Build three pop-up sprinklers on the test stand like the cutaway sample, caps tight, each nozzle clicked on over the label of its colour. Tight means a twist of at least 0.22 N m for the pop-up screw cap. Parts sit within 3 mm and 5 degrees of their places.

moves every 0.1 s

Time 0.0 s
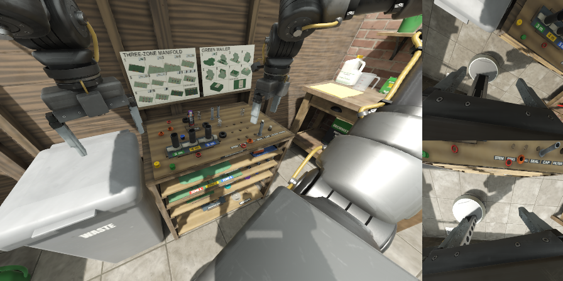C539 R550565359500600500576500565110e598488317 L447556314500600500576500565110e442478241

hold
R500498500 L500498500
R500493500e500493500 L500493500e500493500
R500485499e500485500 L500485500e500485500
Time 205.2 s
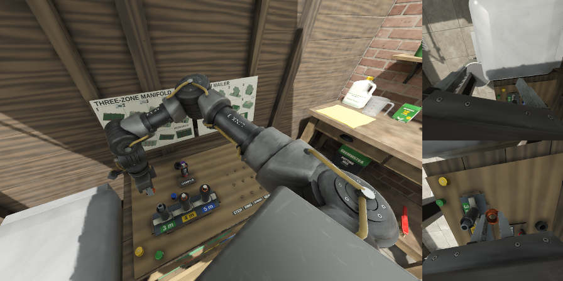C539 R442636328499600501452499588024e493544350 L372592245500600500494500600110e370507185

R531477469500504499500e512477504
R529481470499504499500
R523489477499504499500
R516496484499504499500e502491499
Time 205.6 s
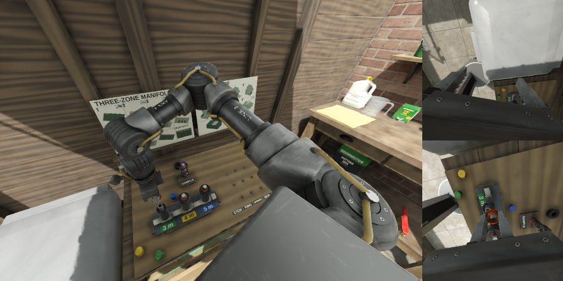C539 R452629317499600501457499590024e497537351 L372592245500600500494500600110e370507185

R508500492
hold
hold
hold
R501500500
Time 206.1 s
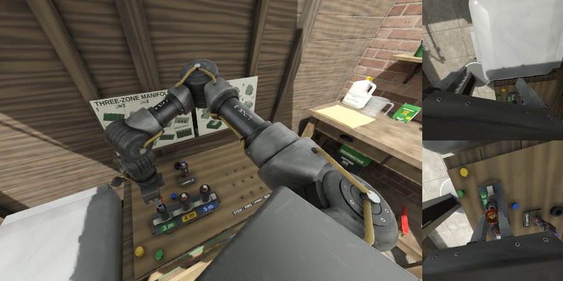C539 R454629316500600500458500591024e497535351 L372592245500600500494500600110e370507185

hold
hold
hold
R500506499
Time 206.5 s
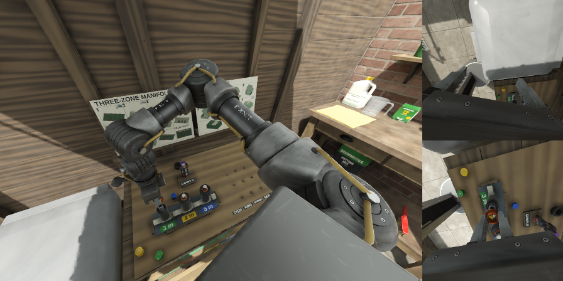C539 R454629316500600500458500591024e497535351 L372592245500600500494500600110e370507185

R500513499
R500517499
R499518499
R499517499
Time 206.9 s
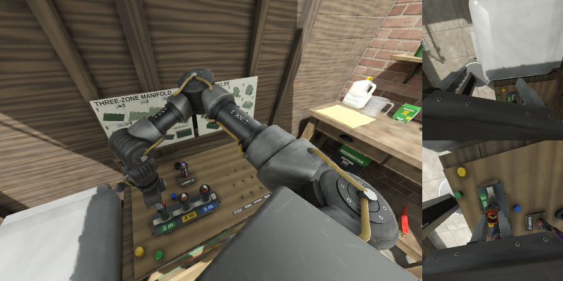C539 R453636315500600500458500591024e495540351 L372592245500600500494500600110e370507185

R500515499
R501515500
R501515500
R501511501
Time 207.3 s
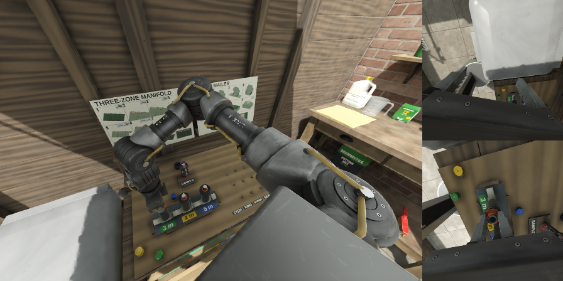C539 R453643316500600500458500591024e494545351 L372592245500600500494500600110e370507185

hold
R500502500
hold
hold
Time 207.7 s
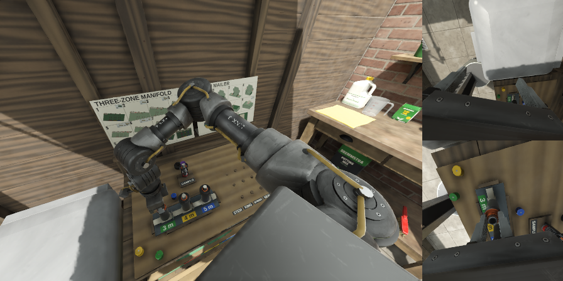C539 R453643316500600500458500591024e494547351 L372592245500600500494500600110e370507185

hold
R500500500500500500511
hold
hold
hold
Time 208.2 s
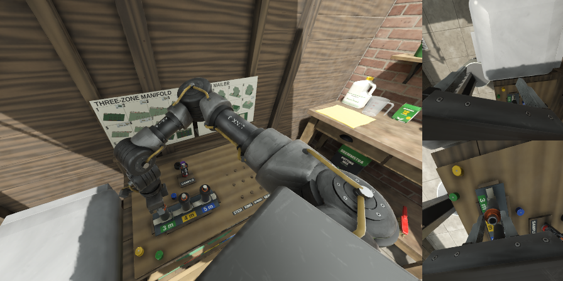C539 R453643316500600500458500591035e494547351 L372592245500600500494500600110e370507185

R501498500
R501488500
R499479499500501500507e502480498
R495479492500503500500e496483494
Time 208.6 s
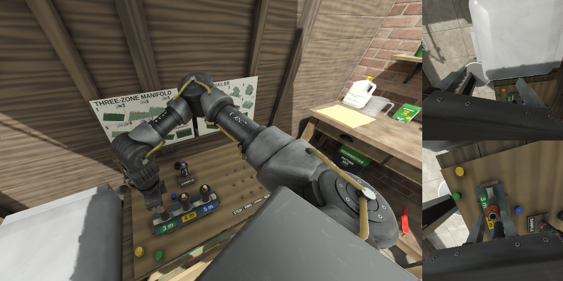C539 R453638315500600500459500591036e495542351 L372592245500600500494500600110e370507185

R491485484500504500500e489489489
R486494476500504500500
R482502472500504500500
R481512469500504500500
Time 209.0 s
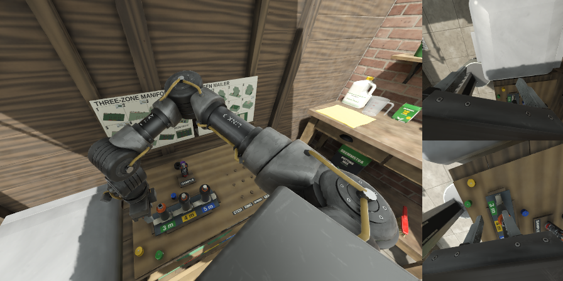C539 R447636305500600500465500594042e487540345 L372592245500600500494500600110e370507185

R480521467500504500500
R480528467500504500500
R481532469500504500500
R484535473500504501500
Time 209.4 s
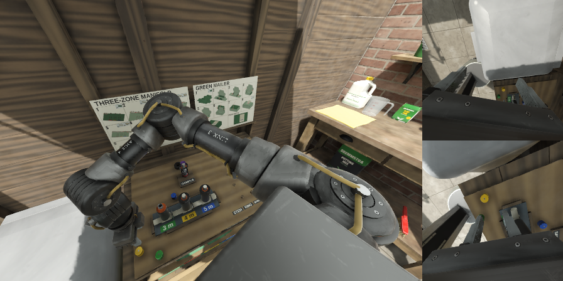C539 R438648291501600500470500595042e475551334 L372592245500600500494500600110e370507185

R487535478500504501500e483527478 Le500499500
R492529486500504501500
R497521494
R499512499
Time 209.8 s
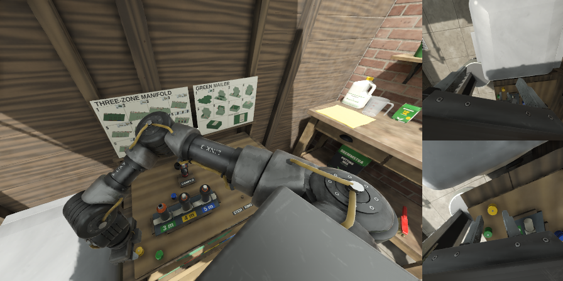C539 R435660286500600500474500597042e470561327 L372592245500600500494500600110e370507185

R500504500
hold
hold
hold
R500510501
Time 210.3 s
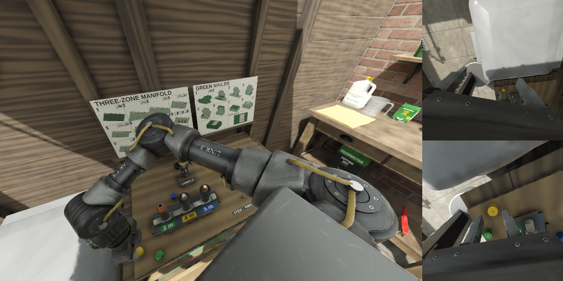C539 R435661286500600500474500597042e470562327 L372592245500600500494500600110e370507185

R500520501
R500524500
R500521500
R500513499
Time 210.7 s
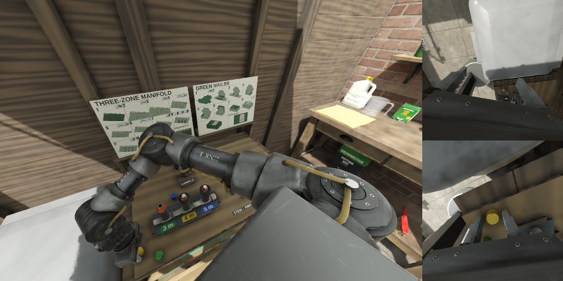C539 R435670286500600500474500597042e470569325 L372592245500600500494500600110e370507185

R500505500500501500500
hold
R501501500
R500500500500500500460
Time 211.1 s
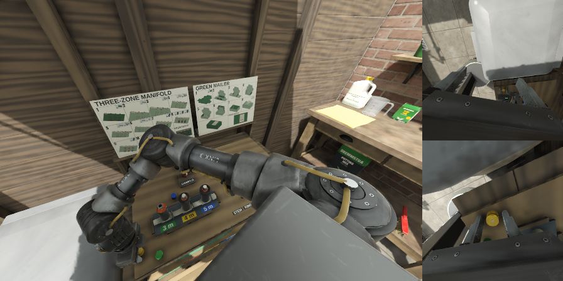C539 R435671286500600500475500597042e470570325 L372592245500600500494500600110e370507185

R500500500500499500460
R500499500500499500460
R501500500500500500468
hold
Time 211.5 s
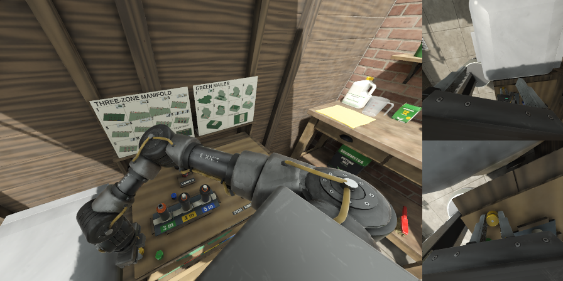C539 R435671286500600500475500597025e470570325 L372592245500600500494500600110e370507185

R500500500
R500499500
R500496500
R501490500
R503476503500501500500e501481506
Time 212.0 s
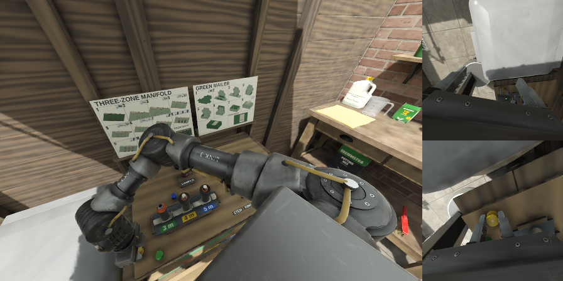C539 R435669286500600500475500597025e470569326 L372592245500600500494500600110e370507185

R506463506500502500500e504470511
R513455512499503499500e511464519 Le500501500
R519452519500503499500
R524455525500503500500
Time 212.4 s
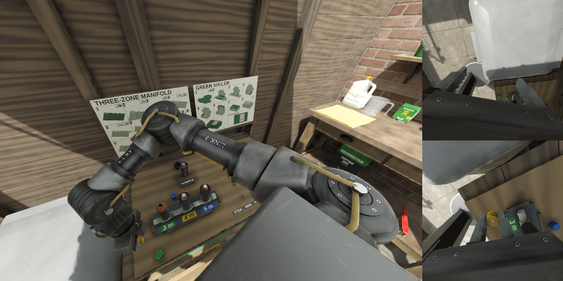C539 R440650291500600500478500598025e474554333 L372592245500600500494500600110e370507185

R528458528500503500500
R532463531499503499500
R534469534500503499500
R537477536500503499500e542477530
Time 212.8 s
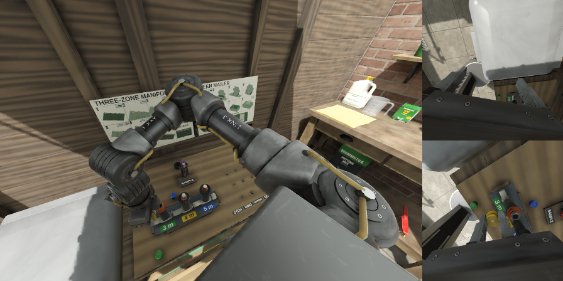C539 R453634304500600500483500598025e489541347 L372592245500600500494500600110e370507185

R539484538500503499500
R540489540500504500500e549483527
R538495538500504500500e548482522
R530499530500504499500
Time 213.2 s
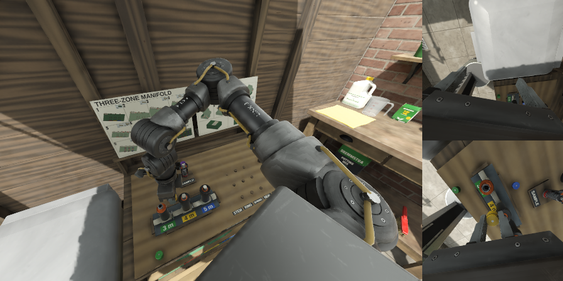C539 R470630320500600500488500599025e510534358 L372592245500600500494500600110e370507185

R520503519500504499500
R510502510500503500500
R503501503
hold
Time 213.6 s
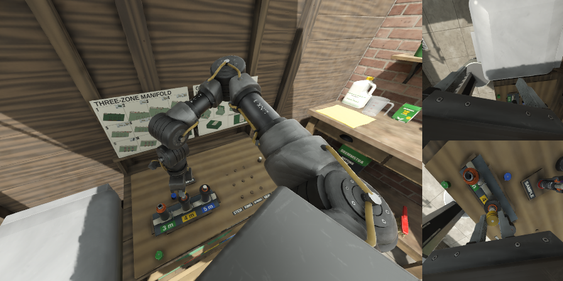C539 R475630326500600500492500600025e517534361 L372592245500600500494500600110e370507185

hold
hold
hold
hold
hold
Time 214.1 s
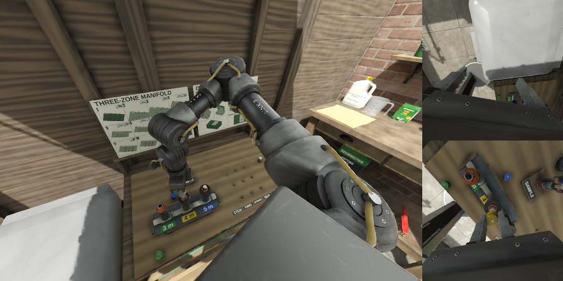C539 R475630326500600500492500600025e517534361 L372592245500600500494500600110e370507185

R500508500
R500516500
R501518500
R500517500501499500500
